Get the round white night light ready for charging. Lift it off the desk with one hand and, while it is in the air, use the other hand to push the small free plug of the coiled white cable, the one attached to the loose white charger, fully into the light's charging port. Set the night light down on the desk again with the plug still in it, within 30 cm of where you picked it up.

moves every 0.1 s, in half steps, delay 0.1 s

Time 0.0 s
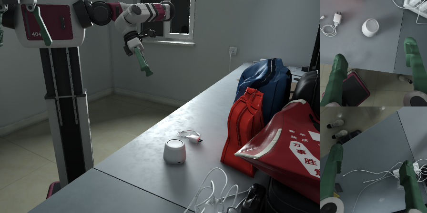C522 R414518409500600500597500524100e371481447 L488552483542581459489459409100e506497549

hold
R504502498498504496500 L503500497502504499500
R508508494499510492500 L510502492505512496500
R513512490499516487500 L515504485507520495500
R516516487499522481500 L521506478510528494500
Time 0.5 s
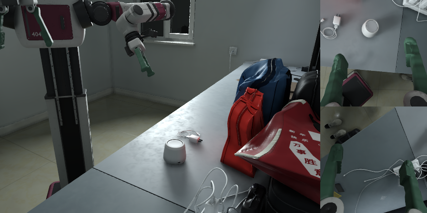C522 R416519408505600499598495517100e370484446 L490553482540581458481462409100e505494549

R519518483497524477500 L523506478512532493500
R521518483497526477500 L525506477510532494500
R521518483497526477500 L524506475510532494500
R521518483495526478500 L524506475512532493500
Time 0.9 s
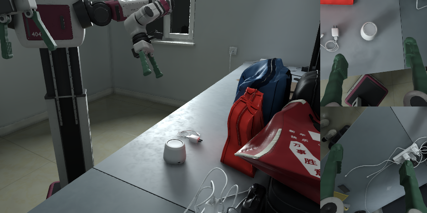C522 R421523404522597495598478498100e367494443 L496554476534583456457472414100e505489550

R524518484495526478500 L525508477512532493500
R524518484497526477500 L525508477512534493500
R521518483497526477500 L525506477511534491500
R521518483497526477500 L525506477511532491500
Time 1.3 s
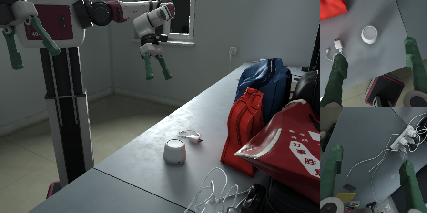C522 R426527401536592486590462479100e365504443 L502556471527586457435483426100e505496550

R521518483497526477500 L524506475511532491500
R521518483497526477500 L525508477511534491500
R521518483495526478500 L525508477512534493500
R519516483495526478500 L525506477512532493500
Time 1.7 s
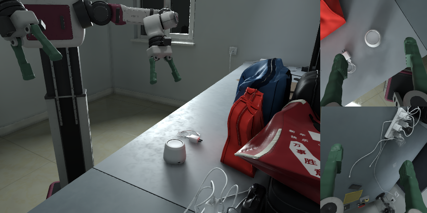C522 R431532396548584474574445462100e364513444 L508558465521589459416494446100e505507547

R517514484496522480500 L520506481510528492500
R514512488498516484500 L515506485506522493500
R508506493498510490500 L510502492505514496500
hold
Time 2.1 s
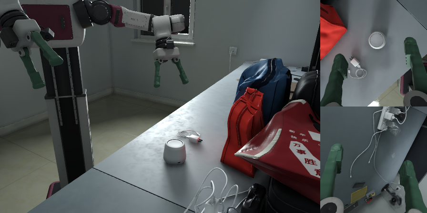C522 R434534394553578467564437455100e363519446 L511559462518590461409500458100e505513543

R498500501
hold
L500500500
R500504500 L500504500
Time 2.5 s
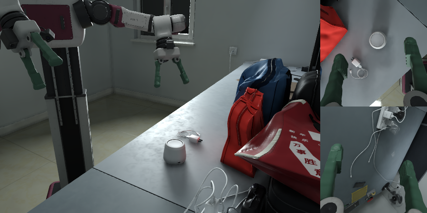C522 R434534394553578467564437455100e363520446 L511559462518590461409500458100e505513543

R500512500e500510500 L500512500e500512500
R500524500e502522499 L500522500e500524500
R500534500e500534500 L500534500e500534500
R500542500e501540502 L500542500e500542500
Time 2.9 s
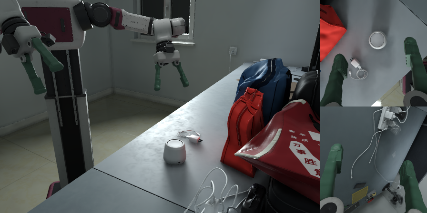C522 R434540394553578467564437455100e363524446 L511565462518590461409500458100e505518543

R500548500e501544502 L500548500e498546501
R500544500e501542502 L500544500e498542501
R500536500e500536500 L500536500e500536500
R499534503e500536500 L500534500e500536500
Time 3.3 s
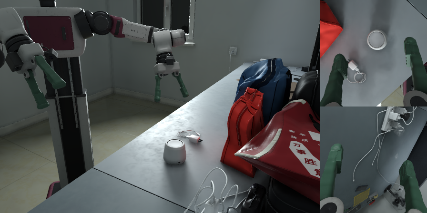C522 R434549394553578467564437455100e363534447 L511574462518590461409500458100e505528543

R499534503e500536500 L498534501e500536500
R500534500e502534499 L498534501e500534500
R500534500e501532497 L500534500e500534500
R500534500e500534500 L500534500e500534500
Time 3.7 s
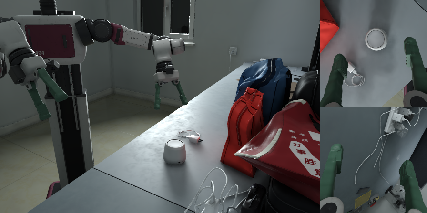C522 R434557394553578467564437455100e363542447 L511582462518590461409500458100e505535543

R500534500e500534500 L500534500e500534500
R500534500e500534500 L500534500e500534500
R498532501e500534500 L500532500e500534500
R498532501e499532498 L500532500e500532500
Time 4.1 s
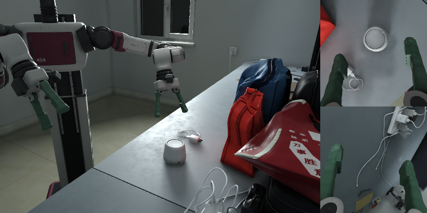C522 R434565394553578467564437455100e363549447 L511589462518590461409500458100e505543543

R500530500e501530497 L500530500e501532502
R500534500e502534499 L498534501e501536502
R500538500e500538500 L498538501e500538500
R500536500e500536500 L500536500e500536500
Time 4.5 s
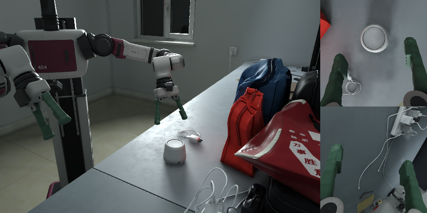C522 R434573394553578467564437455100e363557447 L511598462518590461409500458100e505551543

R500534500e500534500 L500534500e500534500
R498530501e499532498 L500530500e500532500
R498524501e501528497 L500524500e503526501
R500512500e501516497 L500512500e503516501
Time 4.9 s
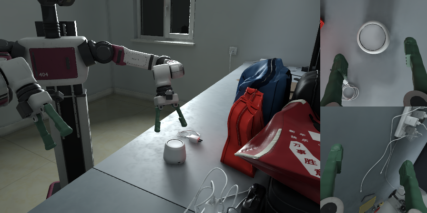C522 R434579394553578467564437455100e363564447 L511604462518590461409500458100e505558543

hold
hold
hold
hold
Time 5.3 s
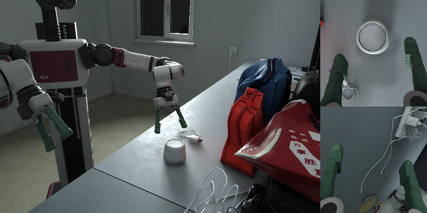C522 R434579394553578467564437455100e363565446 L511604462518590461409500458100e505558543

hold
L504524490
L509546481
L510552477
L510552477
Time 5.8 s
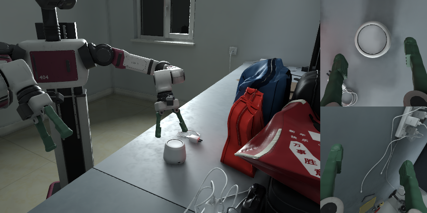C522 R434580394553578467564437455100e363565446 L513612459518590461409500458100e503568540

L509546479
L507538484
L503522492
hold
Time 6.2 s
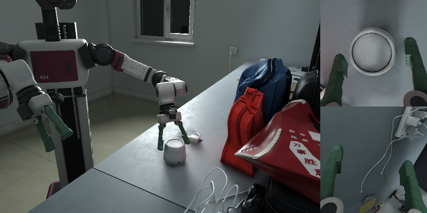C522 R434580394553578467564437455100e363565446 L515620456518590461409500458100e500575536

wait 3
L500500500500500500460
L500500500500500500460
L500500500500500500460
hold
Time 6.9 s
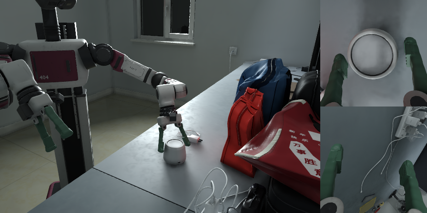C522 R434580394553578467564437455100e363565446 L515620455518590461409500458100e500575536

hold
L498500501500500500460
L498500501500500500460
L500500500500500500460
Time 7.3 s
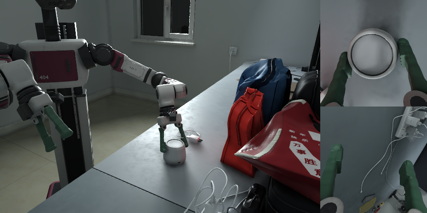C522 R434580394553578467564437455100e363565446 L515620456518590461409500458080e500575536

L500500500500500500490
L500500500500500500490
R500500500502502499500 L500496500500500500490
R496502502501506493500 L500480500
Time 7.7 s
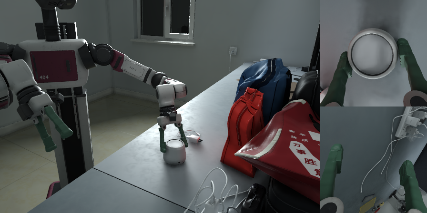C522 R434580394554578467563437454100e363565446 L515620456518590461409500458079e500575536

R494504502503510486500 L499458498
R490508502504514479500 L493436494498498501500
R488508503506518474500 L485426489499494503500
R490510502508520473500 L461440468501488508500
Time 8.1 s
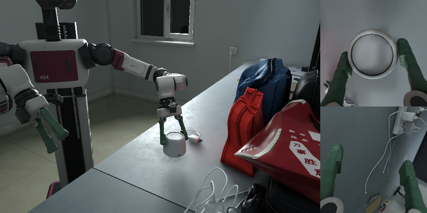C522 R432581395561571464548431446100e360573449 L513608454518590461410499456079e503568535

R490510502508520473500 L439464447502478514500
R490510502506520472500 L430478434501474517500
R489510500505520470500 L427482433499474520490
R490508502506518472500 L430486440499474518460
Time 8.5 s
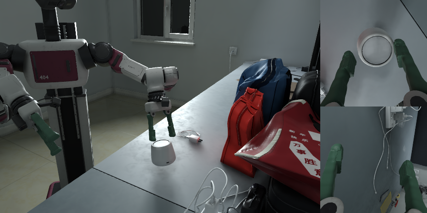C522 R430583395569558457523426437100e356584454 L499601441513592464421488440069e497574515

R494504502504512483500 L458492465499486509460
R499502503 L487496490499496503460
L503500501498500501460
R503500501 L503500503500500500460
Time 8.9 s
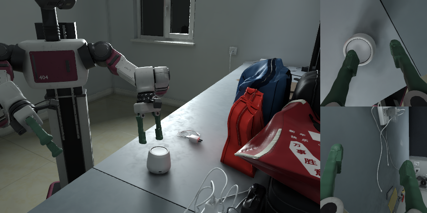C522 R429584395571554454514426434100e355587456 L493600436512593464425485435049e494576509

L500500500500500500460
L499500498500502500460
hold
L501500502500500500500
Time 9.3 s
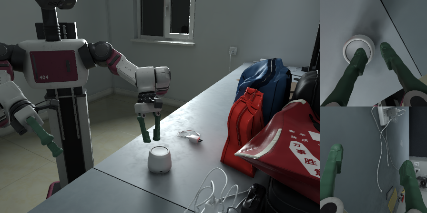C522 R429584395571554454514426434100e355587456 L494600436512593465425485436013e494576509

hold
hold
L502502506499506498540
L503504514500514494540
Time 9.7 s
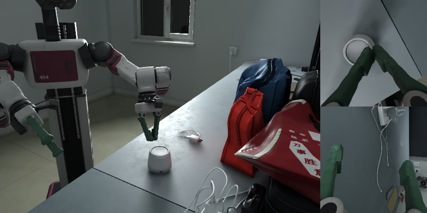C522 R429584395571554454514426434100e355587456 L494601437512593464424485437000e494576510

L505504517500518494540
L507504517500518494540
L508504519500518494540
L507504517500520494540
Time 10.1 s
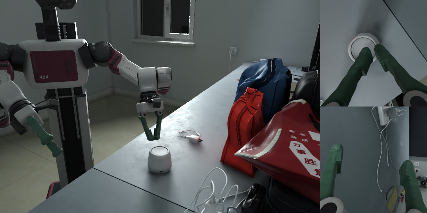C522 R429584395571554454514426434100e355587456 L496602441511592462414490450018e496575515

L507504517500520494540
L507504517499518492540
L506506519499518492540
L506506519500520494540
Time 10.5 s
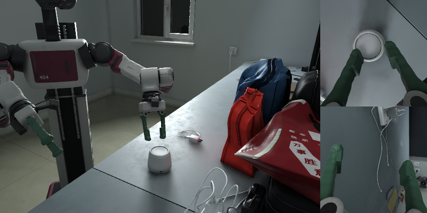C522 R429584395571554454514426434100e355587456 L497603445511591460408494461050e499574522

L505504517500520494540
L507504517500518494540
L507504517500516494532
L505504513500514494500
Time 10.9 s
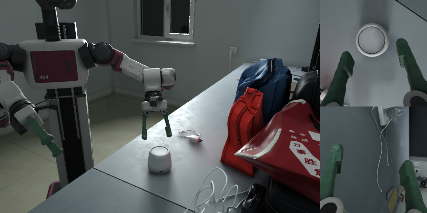C522 R429584395571554454514426434100e355587456 L498604448510590458403499475086e501572528

L501502508498510496500
L502500504500504500500
hold
hold
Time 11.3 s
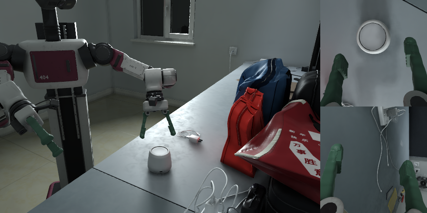C522 R429584395571554454514426434100e355587456 L499604450509590458402500479100e501571529

hold
L501516491
L502532484
L503540481
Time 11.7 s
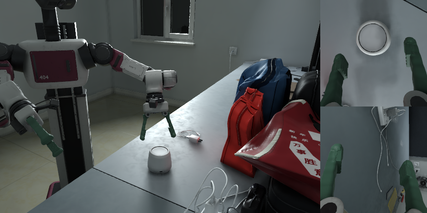C522 R429584395570554454514426434100e355587456 L499609447509590458402500479100e499575528

L503540481
L503540481
L503538481
L502532484
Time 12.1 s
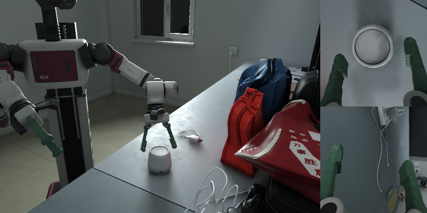C522 R429584395570554454514426434100e355587456 L500617443509590458402500479100e495581525

L502526488
L501514493
hold
hold
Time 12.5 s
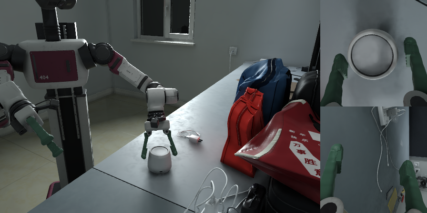C522 R429584395571554454514426434100e355587456 L500620442509590458402500479100e494583523

hold
hold
L500500500500500500460
L500500500500500500460
L500500500500500500460
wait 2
L498500501500500500460
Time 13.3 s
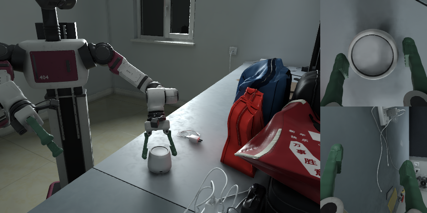C522 R429584395571554454514426434100e355587456 L500620442509590458402500479088e494583523

L498500501500500500460
L500500500500500500460
L500500500500500500490
L500500500500500500490
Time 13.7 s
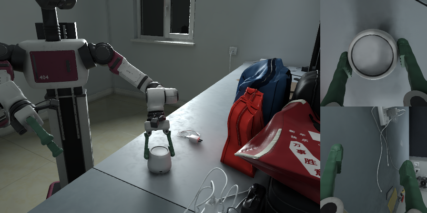C522 R429584395571554454514426434100e355587456 L500620442509590458402500479079e494583523

L500496500500500500490
L500484500
L500468500
L500454500
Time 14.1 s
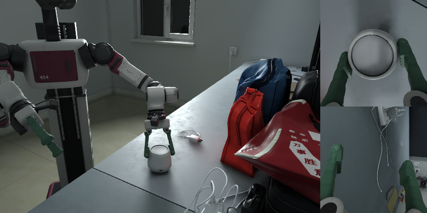C522 R429584395570554454514426434100e355587456 L500616442509590458402500479079e495582523

L498446501
L498448501
L500456500
L500474500
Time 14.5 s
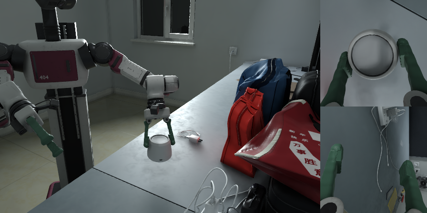C522 R429584395571554454514426434100e355587456 L500606442509590458402500479079e498576521

hold
hold
hold
R496502502501504493500 L487496490499492503500
R494504502503510486500 L476492478500486506500
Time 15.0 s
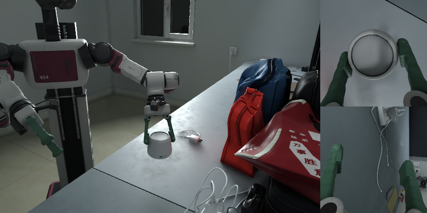C522 R429584395571554454513426434100e354588457 L500605442509590458402500478079e498576520

R490506502506516478500 L462488466503480512500
R487508501506518474500 L450486458502474514500
R487510501506520472500 L444482454500470515500
R488510503508520471500 L443482450501468517500
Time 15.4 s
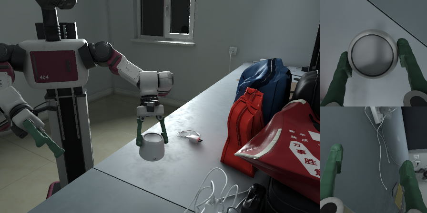C522 R427586395573544447492428431100e352595463 L491603433508591460408491462079e491578507

R488508503508520471500 L443482450501468519500
R488508503508520471500 L443482450501470519500
R488510503506520474500 L443482450501470517500
R490508502505518476500 L443482450501468517500
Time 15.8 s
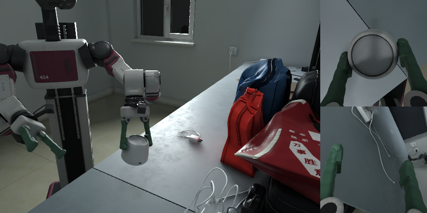C522 R424588396572531438466437430100e352602472 L478599422504593463422479441079e482578492

R492506501505514481500 L443482450501468517500
R494504500503510486500 L443482450501470517500
R496502502 L443482450501470517500
L443480450501468519500
